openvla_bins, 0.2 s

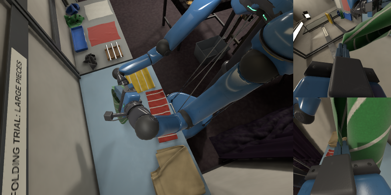R -75 43 807, 45 86 -25, -89 43 -15, 6. L -116 -32 567, -52 -55 65, -28 83 48, 2. Base. Camera 1826, -4 -41 -91

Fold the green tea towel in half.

128 128 128 128 128 128 19 128 128 128 128 128 128 5 128 128 128
